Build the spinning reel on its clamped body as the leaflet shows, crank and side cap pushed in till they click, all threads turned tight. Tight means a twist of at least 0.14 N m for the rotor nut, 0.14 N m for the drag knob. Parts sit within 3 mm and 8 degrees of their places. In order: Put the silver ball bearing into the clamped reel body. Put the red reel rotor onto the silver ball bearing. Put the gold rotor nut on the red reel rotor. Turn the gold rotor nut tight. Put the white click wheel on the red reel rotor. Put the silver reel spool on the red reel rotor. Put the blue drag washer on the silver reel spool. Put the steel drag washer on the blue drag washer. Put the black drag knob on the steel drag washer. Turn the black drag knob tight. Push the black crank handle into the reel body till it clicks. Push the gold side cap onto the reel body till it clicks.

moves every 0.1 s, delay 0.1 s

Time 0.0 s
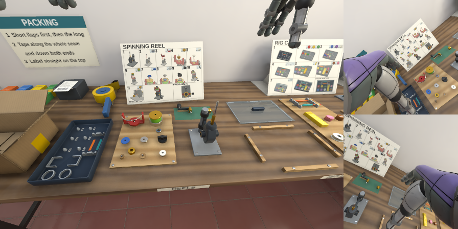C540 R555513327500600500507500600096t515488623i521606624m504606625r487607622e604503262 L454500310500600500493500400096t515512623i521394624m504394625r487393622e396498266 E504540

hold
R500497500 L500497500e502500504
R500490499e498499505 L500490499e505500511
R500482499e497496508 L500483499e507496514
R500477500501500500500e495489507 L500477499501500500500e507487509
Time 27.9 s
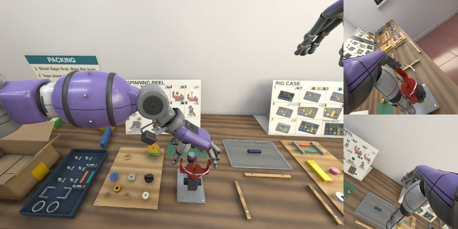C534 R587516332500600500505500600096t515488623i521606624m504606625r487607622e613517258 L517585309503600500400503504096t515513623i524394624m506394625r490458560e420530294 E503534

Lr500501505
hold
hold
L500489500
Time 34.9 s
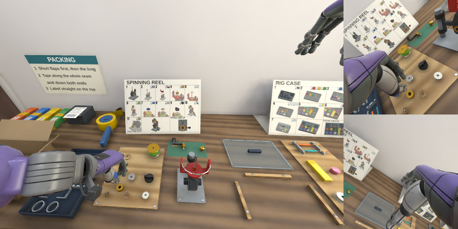C534 R587516332500600500505500600096t515488623i521606624m504606625r487607622e613517258 L456606310501600504469504405010t515464624i523439625m506440625r490460566e381539255 E503534

L496506501500510500500t500505500i500497500m500497500
L496507501500512500500t500502500i500499500m500499500
L495508501500512500500t500505500i500495500m500495500
L495507501500512500500t500501500i500498500m500499500
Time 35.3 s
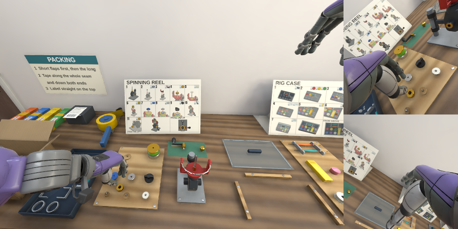C534 R587516332500600500505500600096t515488623i521606624m504606625r487607622e613517258 L455609310502600504456504410018t515470624i524437626m506437625r490460566e380539252 E503534

L496507501499512500500t500506500i500494500m500494500
L495507501499511500500t500501500i500499500m500499500
L495507502500511500500t500506500i500494500m500494500
L496506501500511500500t500505500m500495500
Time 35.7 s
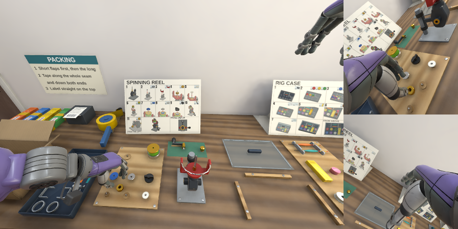C534 R587516332500600500505500600096t515488623i521606624m504606625r487607622e613517258 L453612310502600502441503419027t515474624i524432626m506432625r490460566e379539250 E503534

L498504500500507500500
Lm500498500
hold
hold
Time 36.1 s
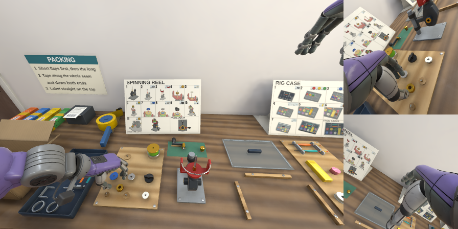C534 R587516332500600500505500600096t515488623i521606624m504606625r487607622e613517258 L452614311502600502433503426036t515479624i524428626m506428625r490460566e379539250 E503534

L500509500
L500517500
L500520500499501500500
L501519500
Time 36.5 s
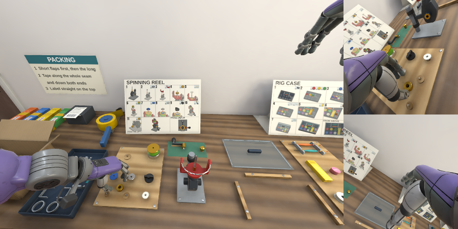C534 R587516332500600500505500600096t515488623i521606624m504606625r487607622e613517258 L452618311502600502433503426036t515479624i524428626m506428625r490460566e379540251 E503534

L500516500
L500510500
L500505500
hold
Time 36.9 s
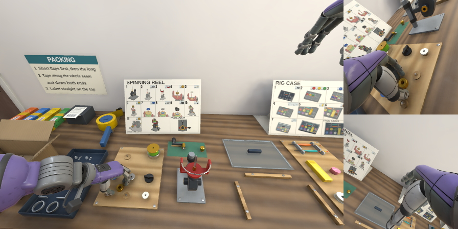C534 R587516332500600500505500600096t515488623i521606624m504606625r487607622e613517258 L452624311502600502432503427036t515479624i524428626m506428625r490460566e380542253 E503534

hold
Lt500497500i500503500m500502500
Lt500492500i500509500m500508500
Lt500488500i500512500m500512500
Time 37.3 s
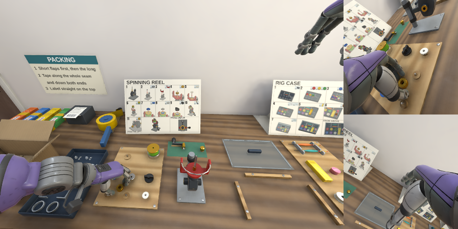C534 R587516332500600500505500600096t515488623i521606624m504606625r487607622e613517258 L452625311502600502432503427031t515476624i524431626m506430625r490460566e380542254 E503534

Lt500499500i500501500m500501500
Lt501495499i500503499m500502499r500500499
Lt501491497i499504498m500502498r500500497
Lt501488497i499507498m500506498
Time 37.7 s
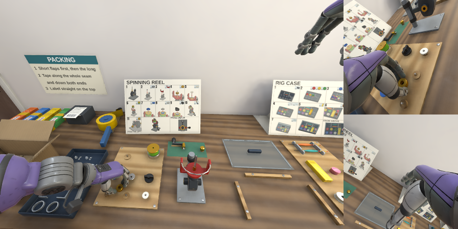C534 R587516332500600500505500600096t515488623i521606624m504606625r487607622e613517258 L452625311502600502432503427021t515471624i524436625m506434625r490460566e380542254 E503534

Lr500500497
Lr500500497
hold
Lr500500497
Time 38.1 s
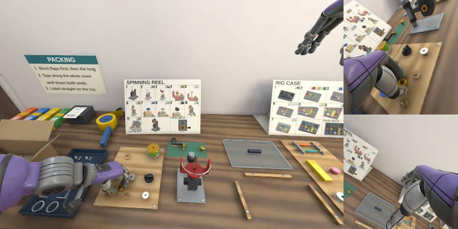C534 R587516332500600500505500600096t515488623i521606624m504606625r487607622e613517258 L452625311502600502432503427019t515470624i524436625m506436624r490459561e380542254 E503534

L500498500r500499497
L500493500e500495500
L500486500500499500500r500499497e498492497
L504477500500496500500
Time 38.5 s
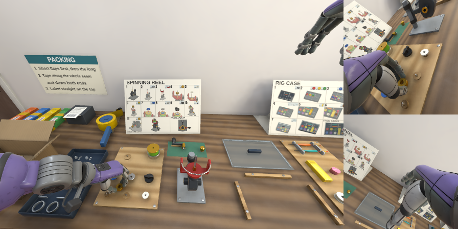C534 R587516332500600500505500600096t515488623i521606624m504606625r487607622e613517258 L452623311502600502432503426019t515470624i524437625m506436624r490459558e380541253 E503534

L508470499500492500500
L513468499500488500500r500499499
L517468500500484500500
L520469500500483500500
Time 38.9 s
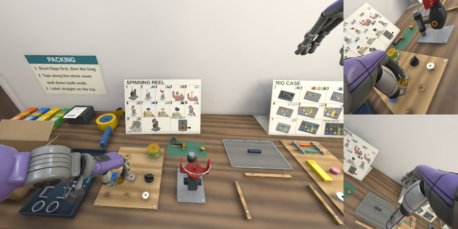C534 R587516332500600500505500600096t515488623i521606624m504606625r487607622e613517258 L456610310502600502444503418018t515470624i524437625m506436624r490458556e380539252 E503534

L520469500500482500500
L519470499500482500500e514490526
L520469499500483500500e518486530
L520469500500483500500e521483532
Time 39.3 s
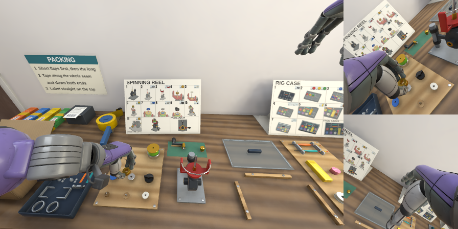C534 R587516332500600500505500600096t515488623i521606624m504606625r487607622e613517258 L465596310502600503468503405018t515470624i524437625m506436624r490457556e384536261 E503534

L520470500499482501500e524483534
L520470499499483501500e530482534
L520471499500483500500e531480531
L520473499500483500500
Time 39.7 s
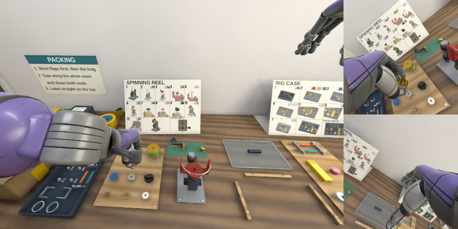C534 R587516332500600500505500600096t515488623i521606624m504606625r487607622e613516258 L473582310501600502494502400018t515470624i524437625m506436624r490457556e394528275 E503534

L523475500500482500500
L525482499499482500500
L527484499500482500500e546476523
L528489499500483500500e548470517
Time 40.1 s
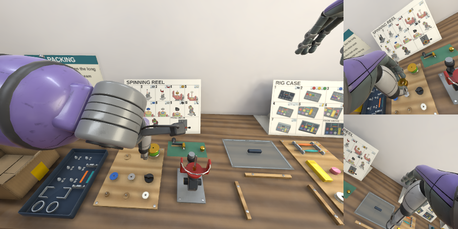C534 R587516332500600500505500600096t515488623i521606624m504606625r487607622e613517258 L483573309501600502521502402018t515470624i524437625m506436624r490457556e411521287 E503534

L529493499500483500500e552467511
L530497498500482500500e552469507
L531499498500482500500e554473503
L531500499500483500500e551479500
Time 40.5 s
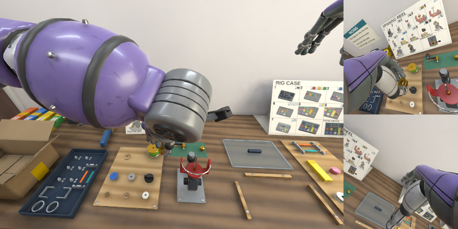C534 R587516332500600500505500600096t515488623i521606624m504606625r487607622e613517258 L496570309500600503547503412018t515470624i524437625m506436624r490457556e433507293 E503534

L532501499500483500500e548491501
L532502499500483500500e545501502
L531502499500484500500e540510503
L527502499500490499500e532514503
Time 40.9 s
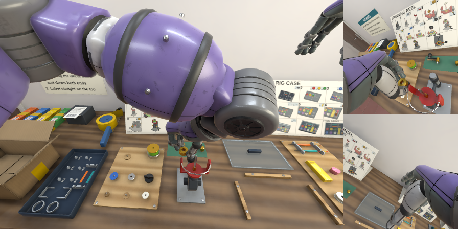C534 R587516332500600500505500600096t515488623i521606624m504606625r487607622e613517258 L510571308499600502568503427018t515470624i524437625m506436624r490457556e455503294 E503534

L522503499500495499500e523515503
L513502499e513510502
hold
hold
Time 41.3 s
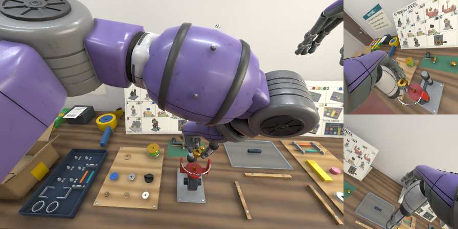C534 R587516332500600500505500600096t515488623i521606624m504606625r487607622e613517258 L518572308499600502574502432018t515470624i524437625m506436624r490457556e465508295 E503534

hold
L499504501
L499509501501500499500e500500500
L499512500e500503501
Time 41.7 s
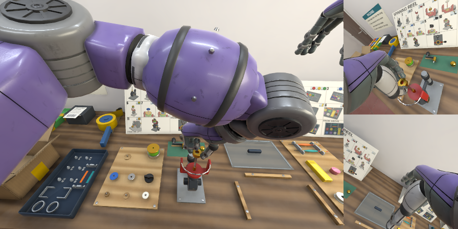C534 R587516332500600500505500600096t515488623i521606624m504606625r487607622e613517258 L518573308499600502574502432018t515470624i524437625m506436624r490457556e465509295 E503534

L499514500e501512504
L500522500e500525508
L500528500e502529508
Re500499500 L500526500e501528507
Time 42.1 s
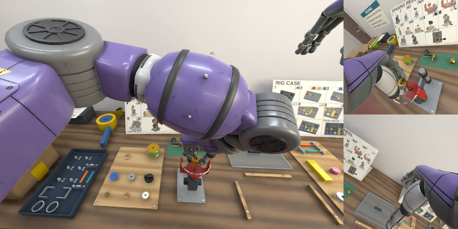C534 R587515332500600500505500600096t515488623i521606624m504606625r487607622e613517258 L518583308500600503574502432018t515470624i524437625m506436624r490457556e465517297 E503534

L500517500e499518504
L500512500e501512502
L500509500e500512502
hold
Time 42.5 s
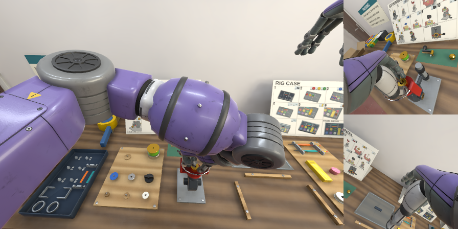C534 R587516332500600500505500600096t515488623i521606624m504606625r487607622e613517258 L518589308500600503574502432018t515470624i524437625m506436624r490457556e465523299 E503534

hold
hold
hold
L500501501498521500500e488482499
L499501501497542501500t501489497i499506499
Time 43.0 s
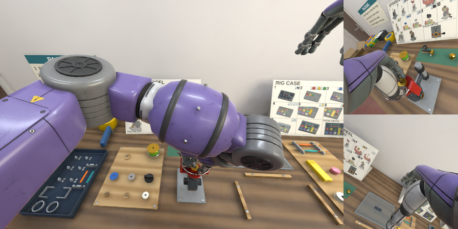C534 R587516332500600500505500600096t515488623i521606624m504606625r487607622e613517258 L518589308500600503574502432018t515470624i524437625m506436624r490457556e465525299 E503534

L498501500498550501500
L498501501499551500500
L499501501499551500500t499489497
L498501500500551500500e450498495
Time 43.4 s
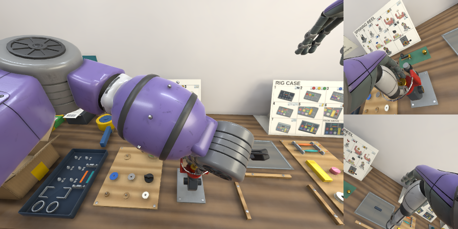C534 R587516332500600500505500600096t515488623i521606624m504606625r487607622e613517258 L518589308500600500514500401018t516470624i523438625m506437624r490457556e451518299 E503534

L498501501500551500500
L498501501500550500500e455501490
L498502501500548500500
L498502501499545500500e478495491
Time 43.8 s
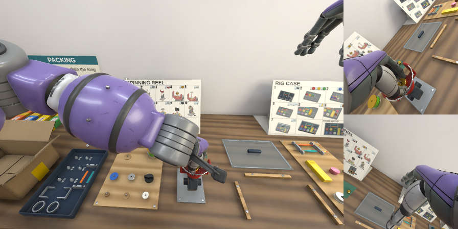C534 R587516332500600500505500600096t515488623i521606624m504606625r487607622e613517258 L518590308499600500441500419018t516470624i524437625m506436624r490457556e431518296 E503534

L498502501499540500500
L499502502500535499500
L499502502500531499500
L499501503500532500500t498490497e493529504
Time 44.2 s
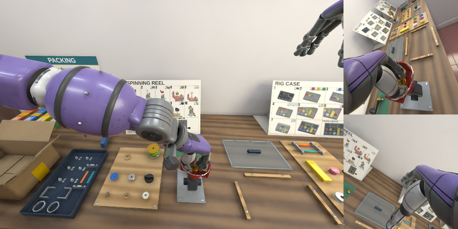C534 R587517332500600500505500600096t515488623i521606624m504606625r487607622e613517258 L517591308499600501406499467018t516469624i524437626m506436624r490457556e425516293 E503534

L500501502499534500500e494550507
L500502502499538500500
L500502502499542500500
L500502502499546500500t498491498i499506498
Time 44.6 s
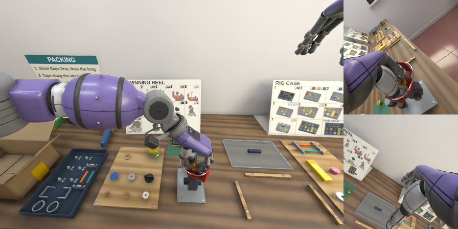C534 R587516332500600501505499600096t515488623i521606624m504606625r487607622e613517258 L517590308500600501402500518018t516469624i524437626m506436624r490457556e424530296 E503534

L500501502499535500500t499496499i500503499m500502499
Lt500501500i500499500m500499500
L500501501500488500500t500501500
L500501501500465500500t500502500i499498500m500498500
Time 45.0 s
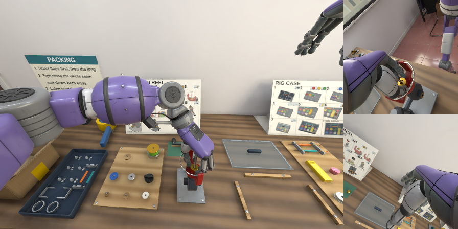C534 R587516332500600500505500600096t515488623i521606624m504606625r487607622e613517258 L517590309500600500421500561019t516469624i524436626m506435624r490457556e432537298 E503534

L500500500500456500500e474477491
L500499499500458500500e481464491
L500500499500461500500t500501500m500501500
L500500499500464499500m500501500
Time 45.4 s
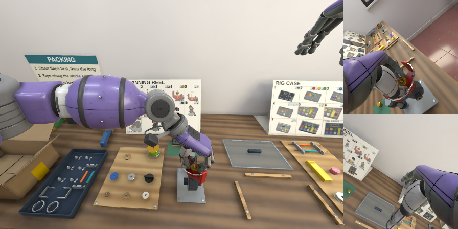C534 R587516332500600500505500600096t515488623i521606624m504606625r487607622e613517258 L517590309499600500400499508023t516471624i523433626m506433624r490457556e424528295 E503534

Re500501500 L499500499500466499500e497495498
L500500499499465500500e497519502
L500500500500459500500e506525506
L500500501501453500500
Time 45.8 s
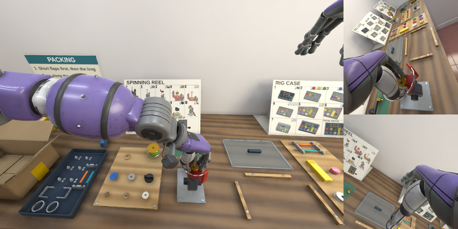C534 R587516332500600500505500600096t515488623i521606624m504606625r487607622e613517258 L517590308499600499414499449023t516472624i523434626m506434624r490457556e423528295 E503534

L501500500501451500500
L501500500500450500500e542501511
L501500500500448500500e550496510
L501500500500450501500e550497508
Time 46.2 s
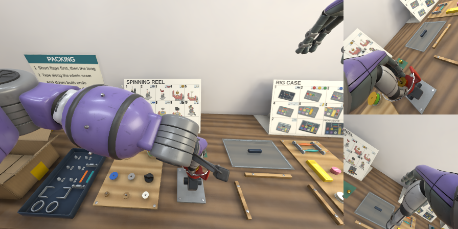C534 R587515332500600500505500600096t515488623i521606624m504606625r487607622e613517258 L517590308500600499462499407023t516472624i523434626m506434624r490457556e433529298 E503534

L501501500500449501500e551499505
L501500500500449502500e553484499
L500500500500449502500t500499500e551474494
L500500500500452501500t499501501i500503500m500501501r500502510e540485494
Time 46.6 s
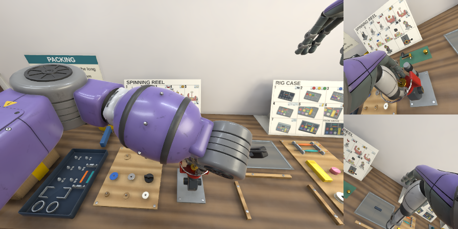C534 R587516332500600500505500600096t515488623i521606624m504606625r487607622e613517258 L518590308501600499536499407024t516473624i523434626m506434624r490457556e454526300 E503534

L500501499500471501500t499499500i500502500m500500501
L500501499500493501500t500494499i500504499m500502500r500501507e509496498
L500502500500520500500t502490497i500505498m500504498r500499499e492487499
L499502500499540500500t502489497r500500497
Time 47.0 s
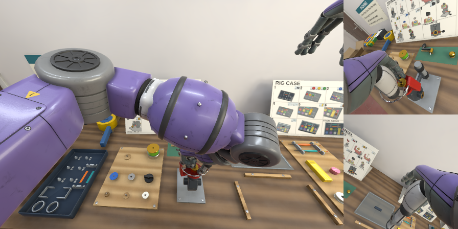C534 R587516332500600500505500600096t515488623i521606624m504606625r487607622e613517258 L518590308500600500572500431021t514472624i523436626m506435625r490460564e465522298 E503534

L499501500499549500500t502488497i499506498m500505498r500500497e465486500
L498501500500552500500t499489497r500500497
L498501500500553500500i499505499m500504499
L498501500500552500500r500499497e450496495
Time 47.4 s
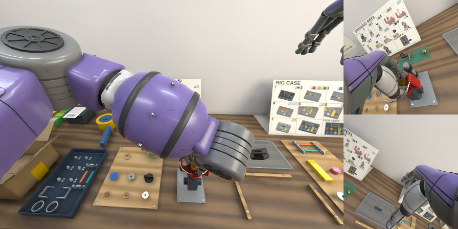C534 R587515332500600500505500600096t515488623i521606624m504606625r487607622e613517258 L518590308500600500515500401018t516470624i523438625m506437624r490460560e452516298 E503534

L498500500500552500500
L498501500500551500500e457498490
L498501501500549500500t497489497r500499499
L498501501500547500500
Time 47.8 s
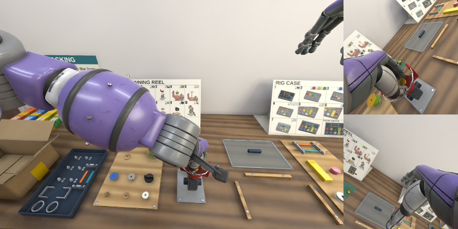C534 R587515332500600500505500600096t515488623i521606624m504606625r487607622e613517258 L518590308500600499443499418018t516470624i524438625m506437624r490459557e433514295 E503534

L498501501500541500500e488490493
L498501502500535499500r500499499
L499501502500530499500e494505500
L499500503501530500500e489530505
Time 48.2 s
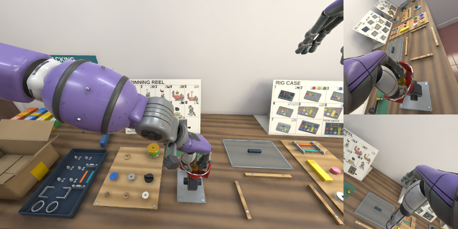C534 R587515332500600501505499600096t515488623i521606624m504606625r487607622e613517258 L517590308499600499406499467018t515469624i524437625m506436625r490458556e427511293 E503534

L500500503501534500500e488554508
L500500502500537499500e497558508
L499501503500541499500
L500501503500547500500
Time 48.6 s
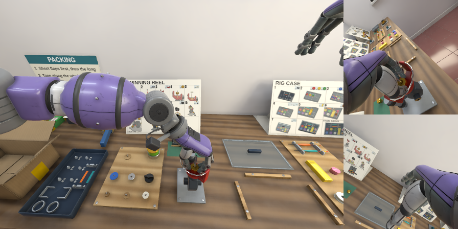C534 R587516332500600500505500600096t515488623i521606624m504606625r487607622e613517258 L517590308499600500401499515018t515469624i524437625m506436625r490457556e424530295 E503534

L500500502500540500500t498495499i499503499m500503499
L500499501500520499500t500501500i500501500m500501500
Lt500501500i500499500m500499500
L500500501t500502500i500499500m500498500
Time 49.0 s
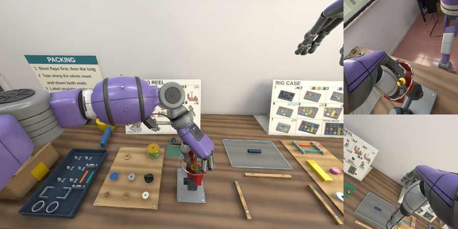C534 R587516332500600500505500600096t515488623i521606624m504606625r487607622e613517258 L517590308500600500420500561019t515470624i524436625m506435625r490457556e432538298 E503534

L500500501500501500500i500499500
hold
Lt500501500
hold
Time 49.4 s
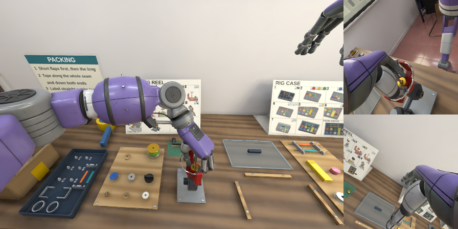C534 R587516332500600500505500600096t515488623i521606624m504606625r487607622e613517258 L517590309500600500421500562022t515471624i524434626m506433625r490457556e433538298 E503534

L500500500500488500500i499500499
L500500500500468500500e476488493
L499500500501457500500
L500499499501459499500e479470491
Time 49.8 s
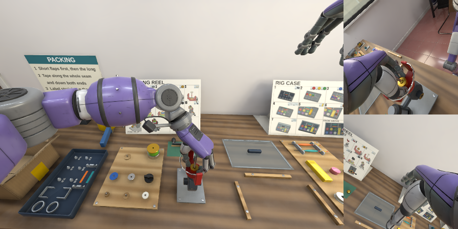C534 R587516332500600500505500600096t515488623i521606624m504606625r487607622e613517258 L517590309499600500410499543023t515472624i524434625m506433625r490457556e428536297 E503534

L500499500500462499500
L500499500500465499500i500501500
L500500499500466500500e498487496
L500501498499467500500e499509501
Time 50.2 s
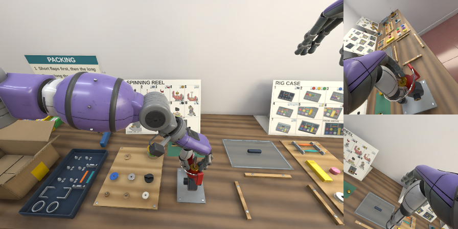C534 R587516332500600500505500600096t515488623i521606624m504606625r487607622e613517258 L517590309500600501401500485023t515472624i523434625m506433625r490457556e422523294 E503534

L500501499500462500500e502521504
L500500501500455500500
L501499501501451499500m500501500
L501501500501450500500
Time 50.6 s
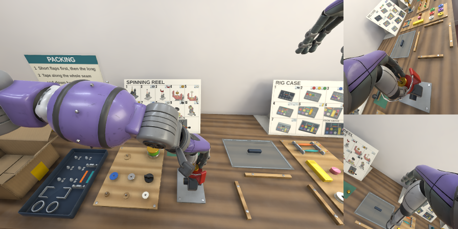C534 R587515332500600501505499600096t515488623i521606624m504606625r487607622e613517258 L517590308499600499425499434023t515472624i523434625m506433625r490457556e424528295 E503534

L501500500500450500500e546502511
L501500500500449500500e550495509
L501500500500450501500
L501500500500449502500e552491502
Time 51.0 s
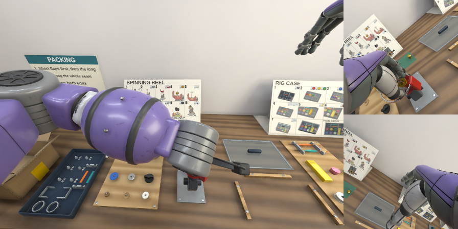C534 R587516332500600500505500600096t515488623i521606624m504606625r487607622e613517258 L517590308501600500491500400023t515472624i523434625m506434625r490457556e441529300 E503534

L500501499500449502500e551472496
L500500500500449501500t500501500i500499500r500501502e548471492
L500499500500461501500t500500501r500503510
L500500500t500495499i500501500m500502500r500502509
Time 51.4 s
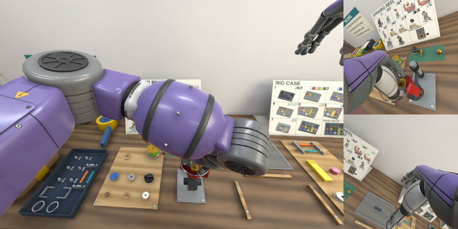C534 R587516332500600500505500600096t515488623i521606624m504606625r487607622e613517258 L518590309501600500563500422024t515473624i523434625m506434625r490457556e462522299 E503534

L500501500500509500500t501490498i500504499m500504499r500500504e498491499
L499501500500533500500t502488496i499506499m499505498r500499498e484480498
L498502500499547501500e469489501
L498502500499552501500t500489497m500506498r500500497
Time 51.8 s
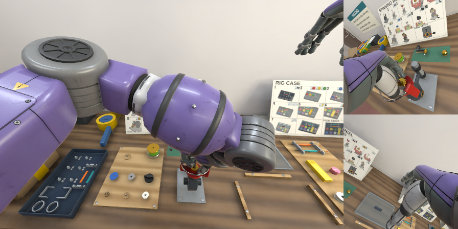C534 R587516332500600500505500600096t515488623i521606624m504606625r487607622e613517258 L518590308500600500557500418019t516470624i523436624m506436625r490460562e462518298 E503534

L498501501500552500500t498489497i500504499m500505499r500499497
L498500501500552499500e450496496
L498500500500552500500t497489497m500503499r500499498
L498501501500552500500r500499498e454497490
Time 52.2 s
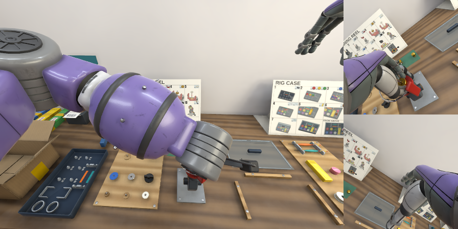C534 R587516332500600500505500600096t515488623i521606624m504606625r487607622e613517258 L518590308500600500484500401018t517470624i523437625m506437624r490459558e444516298 E503534

L498501501500551500500
L498500501500547500500
L498501501500544500500t496490497m500504499r499499499e483491492
L499501501500537499500
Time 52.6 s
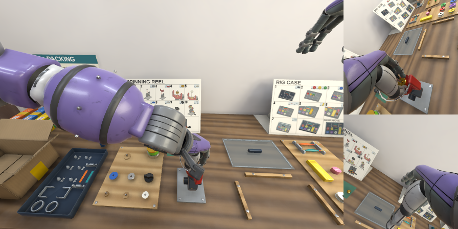C534 R587515332500600500505500600096t515488623i521606624m504606625r487607622e613516258 L517589308499600500422499438018t516469624i524436625m506436624r490458556e428514294 E503534

L499500502500532499500
L499500503500530499500e491521503
L500500503500532499500e488546507
L500500502500535499500e494558508
